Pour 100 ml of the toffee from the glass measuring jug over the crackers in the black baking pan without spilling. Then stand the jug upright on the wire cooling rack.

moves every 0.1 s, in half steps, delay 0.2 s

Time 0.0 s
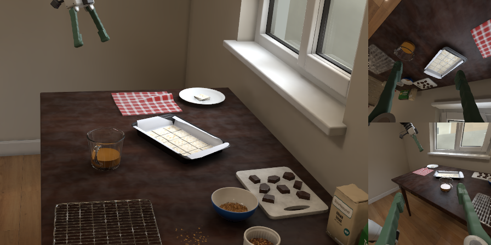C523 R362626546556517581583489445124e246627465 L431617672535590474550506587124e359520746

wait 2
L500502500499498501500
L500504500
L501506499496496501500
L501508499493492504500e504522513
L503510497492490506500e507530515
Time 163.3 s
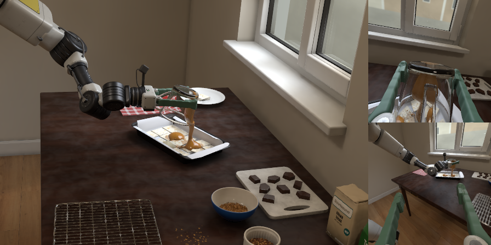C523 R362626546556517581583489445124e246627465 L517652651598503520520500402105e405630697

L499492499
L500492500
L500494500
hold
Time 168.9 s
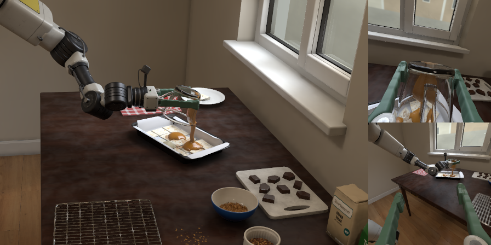C523 R362626546556517581583489445124e246627465 L518652650598503520520500402105e405630696

hold
hold
hold
hold
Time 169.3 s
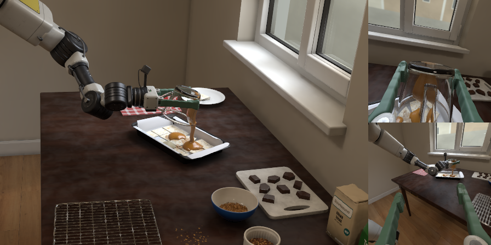C523 R362626546556517581583489445124e246627465 L518652650598503520520500402105e405630696

hold
hold
hold
hold
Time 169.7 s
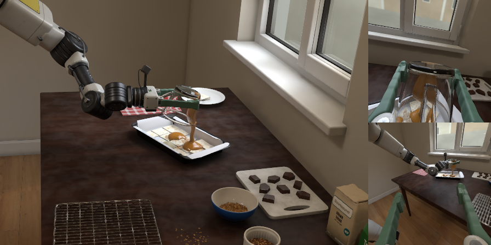C523 R362626546556517581583489445124e246627465 L518652650598503520520500402105e405630696

hold
hold
hold
hold
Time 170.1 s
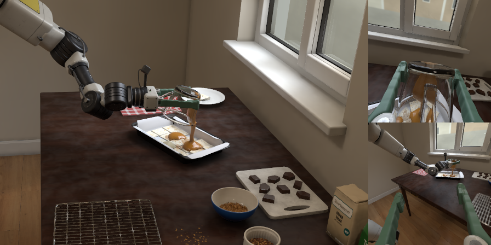C523 R362626546556517581583489445124e246627465 L518652650598503520520500402105e405630696

hold
hold
hold
hold
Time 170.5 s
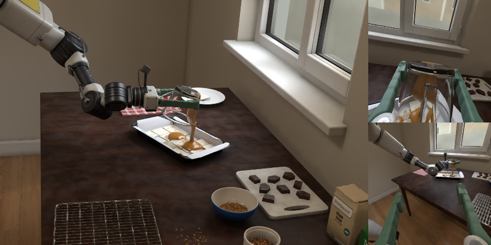C523 R362626546556517581583489445124e246627465 L518652650598503520520500402105e405630696

hold
hold
L497488500499502499500
L496480499500502497500
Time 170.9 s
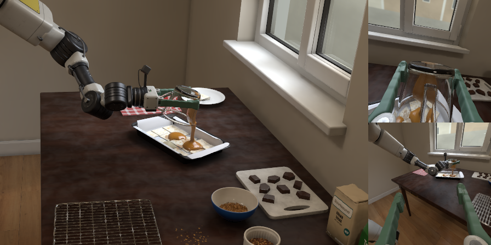C523 R362626546556517581583489445124e246627465 L518652650598503520520500402105e405630696

L494472500501500496500
L494466500503500494500
L494462500501500493500
L494462500501500493500
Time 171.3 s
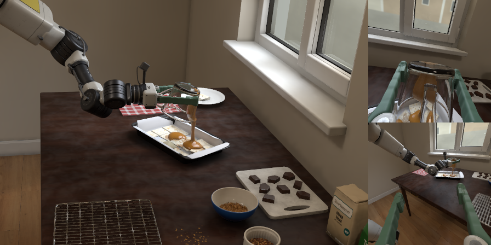C523 R362626546556517581583489445124e246627465 L518649650598501519519500402105e406630697

L494462500501502493500
L494462497501502493500
L494464497501500493500
L494464497501500493500e496504501
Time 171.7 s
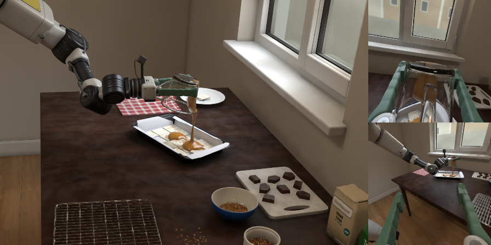C523 R362626546556517581583489445124e246627465 L517640650598495518518500402105e406628698

L493464499500502494500e489512503
L493464499500502494500e486514503
L494462500501502493500e487514502
L494464500501500493500e489514500
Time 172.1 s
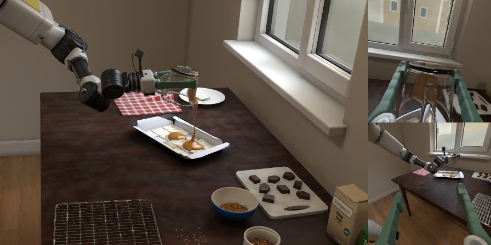C523 R362626546556517581583489445124e246627465 L515632650598490517517500402105e405629699

L494464500501500493500e489514500
L494464500501502493500e489512500
L496472499500502494500e489510500
L496480499501500496500e493508499
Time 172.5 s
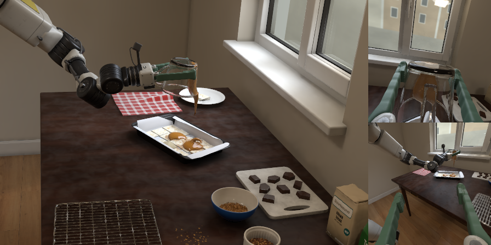C523 R362626546556517581583489445124e246627465 L514625650597485517517500401105e402632699

L496488499
hold
L500496500
hold
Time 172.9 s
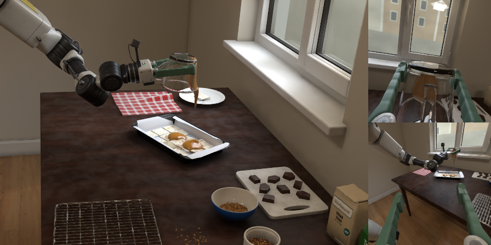C523 R362626546556517581583489445124e246627465 L514622649597482516516500401105e401634699

hold
hold
hold
hold
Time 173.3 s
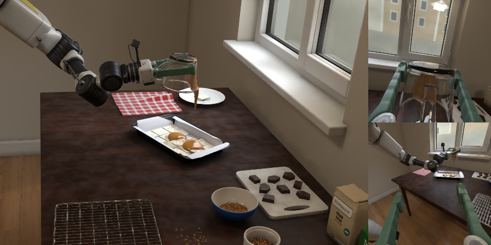C523 R362626546556517581583489445124e246627465 L514622649597482516517500401105e401634699

hold
hold
hold
hold
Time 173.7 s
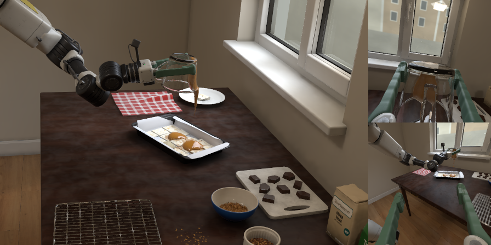C523 R362626546556517581583489445124e246627465 L514622649597482516517500401105e401634699

hold
hold
hold
hold
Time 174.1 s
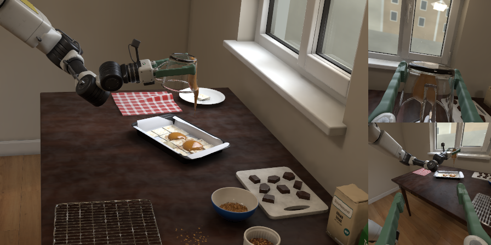C523 R362626546556517581583489445124e246627465 L514622649597482516517500401105e401634699

hold
hold
hold
hold
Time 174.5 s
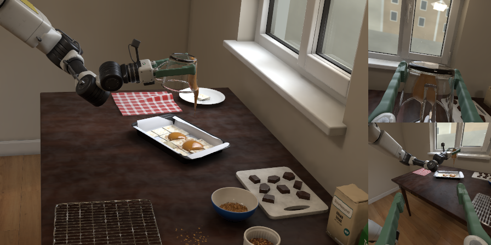C523 R362626546556517581583489445124e246627465 L514622649597482516517500401105e401634699

hold
hold
hold
hold
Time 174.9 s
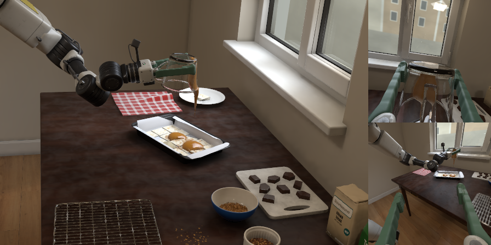C523 R362626546556517581583489445124e246627465 L514622649597482516517500401105e401634699

hold
hold
hold
hold
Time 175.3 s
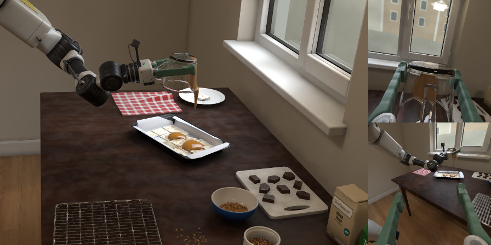C523 R362626546556517581583489445124e246627465 L514622649597482516517500401105e401634699

hold
hold
hold
hold
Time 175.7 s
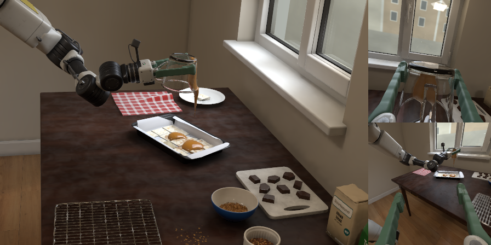C523 R362626546556517581583489445124e246627465 L514622649597482516517500401105e401634699

hold
hold
hold
hold
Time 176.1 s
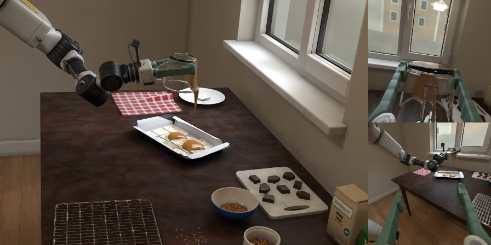C523 R362626546556517581583489445124e246627465 L514622649597482516517500401105e401634699

hold
hold
hold
hold
